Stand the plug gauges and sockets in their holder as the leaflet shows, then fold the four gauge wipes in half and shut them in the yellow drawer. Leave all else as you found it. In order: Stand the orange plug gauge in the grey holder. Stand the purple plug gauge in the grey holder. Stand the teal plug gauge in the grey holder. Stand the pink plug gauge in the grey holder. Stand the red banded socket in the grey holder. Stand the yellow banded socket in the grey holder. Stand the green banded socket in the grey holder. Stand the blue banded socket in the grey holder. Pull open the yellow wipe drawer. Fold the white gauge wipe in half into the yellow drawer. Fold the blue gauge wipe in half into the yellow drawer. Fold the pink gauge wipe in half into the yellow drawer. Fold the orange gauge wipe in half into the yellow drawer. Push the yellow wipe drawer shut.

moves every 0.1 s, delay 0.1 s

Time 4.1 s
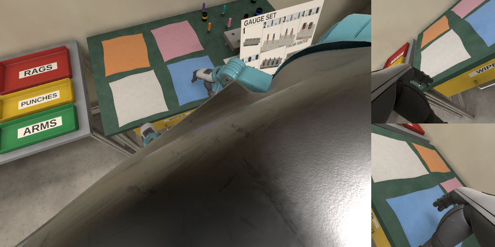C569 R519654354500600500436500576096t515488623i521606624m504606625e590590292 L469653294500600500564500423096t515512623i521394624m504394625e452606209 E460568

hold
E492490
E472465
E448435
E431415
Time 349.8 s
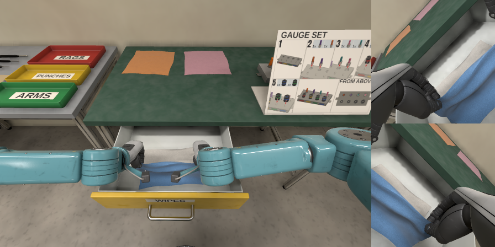C549 R511625314501600500497500600000t514542622i518556624m504554623e585571291 L461626314500600500497500400000t515457623i519443625m504443624e389565275 E500549

R500514515 L500514516
R500514515 L499514516
R500514515 L500514515
R500514516 L500513515
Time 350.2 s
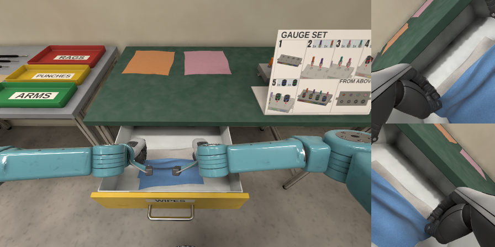C549 R511631320501600499497501600000t514542622i518556624m504554623e584572290 L461631320500600500497500400000t515457623i519443625m504443624e391567276 E500549

R500513516501500501500 L500512515501500500500
R500512515502500501500 L500512515502500500500
R500511514 L500512515
R500512514502500500500 L500511515502500500500e506502504
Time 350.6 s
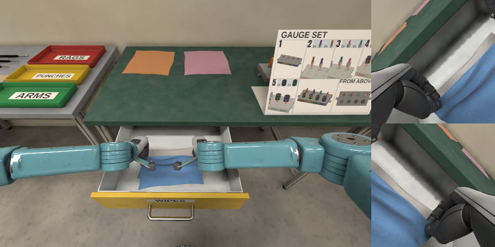C549 R511637327500600501497499600000t514542622i518556624m504554623e583574290 L461637327500600501497501400000t515457623i519443625m504443624e393569277 E500549

R500511515503500500500 L500511515502500500500e506502505
R500511514 L500511514502500500500e506503504
R500509513502500500500 L500510512502500500500
R500507511502500500500 L500507510502500500500
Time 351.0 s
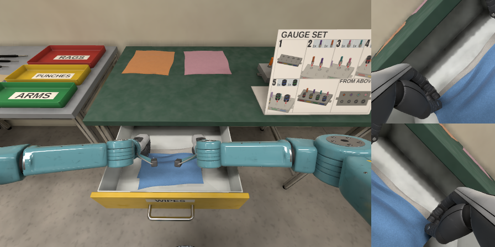C549 R511641333500600504497496600000t514542622i518556624m504554623e581575290 L461641332500600504497504400000t515457623i519443625m504443624e396570279 E500549

R500506509502500500500e498499501 L500506509502500500500
R500506509502500501500 L500505509502500500500
R500505509503500501500 L500506509502500499500
R500505508 L500505509502500499500
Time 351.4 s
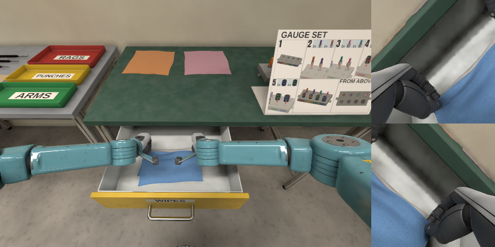C549 R511643337500600507496493600000t514542622i518556624m504554623e580576290 L461644336500600506497506400000t515457623i519443625m504443624e397571279 E500549

R501504505 L500503506502500500500
R500502502
hold
hold
hold
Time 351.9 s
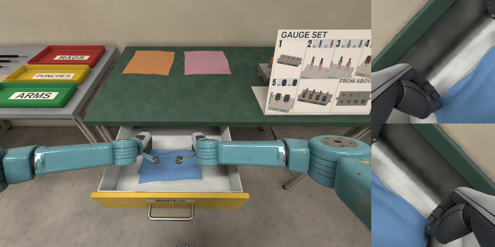C549 R511644338499600508497492600000t514542622i518556624m504554623e580576290 L461644338500600508497508400000t515457623i519443625m504443624e398572280 E500549

R500495495 L499496494499500500500
R500490490498500500500 L500491489498500500500
R500488487497500500500 L500488486497500500500
R500488487497500499500 L500488485497500500500
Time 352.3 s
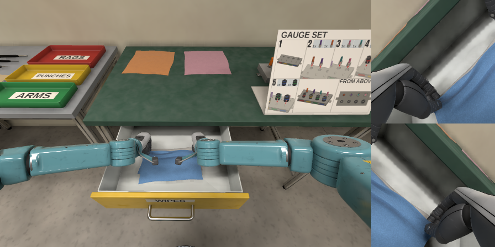C549 R511641335499600506497494600000t514542622i518556624m504554623e581575290 L461641334500600506497506400000t515457623i519443625m504443624e396571279 E500549

R500485484497500499500 L500485483497500500500
R500481481497500500500e506491503 L500481479497500500500
R500479479497500500500 L500479477497500501500
R500479478497500500500 L500479477497500500500e492489499
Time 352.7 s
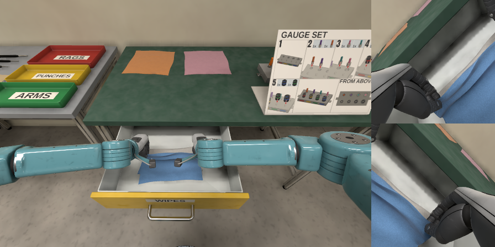C549 R511634327500600502497498600000t514542622i518556624m504554623e584572291 L461634326500600502497502400000t515457623i519443625m504443624e392568277 E500549

R500478480 L500476478498500500500e492488499
R500477481 L500473479e492489498
R500477482 L500472479e493490498
R500477484 L500472481e494490499
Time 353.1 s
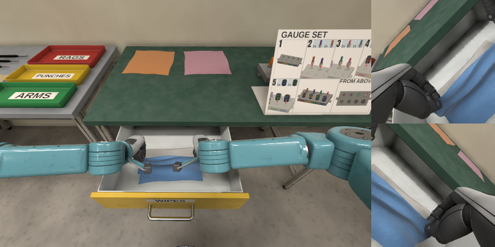C549 R511624319500600500497500600000t514542622i518556624m504554623e586570292 L461623316500600501497501400000t515457623i519443625m504443624e389563276 E500549

R500479493 L500475491e497489501
R499482502 L501478503
R499483507 L500480509
R500485509 L500481510
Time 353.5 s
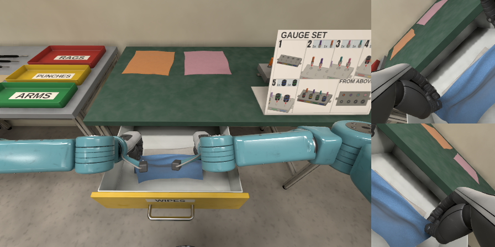C549 R511616318500600500497500600000t514542622i518556624m504554623e586566293 L461614316500600500497500400000t515457623i519443625m504443624e388559277 E500549

R500490513 L500487515
R500495519 L500495521
R500499521 L500498524
R500500521 L500498524
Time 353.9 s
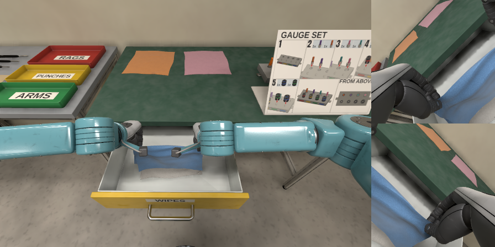C549 R511614325500600500497500600000t514542622i518556624m504554623e586564294 L461610323500600500497500400000t515457623i519443625m504443624e389557279 E500549

R500499520 L500498524
R500499520e498494504 L500499524
R500501519e498494503 L500501521e506496507
R500504518 L500503519
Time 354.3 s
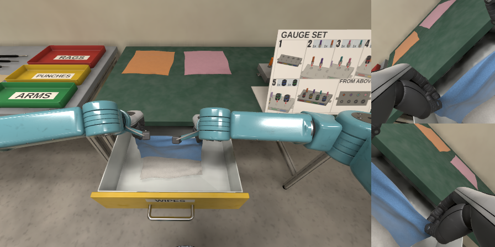C549 R511613333500600500497500600000t514542622i518556624m504554623e585562295 L461610333500600500497500400000t515457623i519443625m504443624e391555282 E500549

R500505516 L500503517
R500505516 L500504517
R500505517 L500504518
R500505516 L500504516
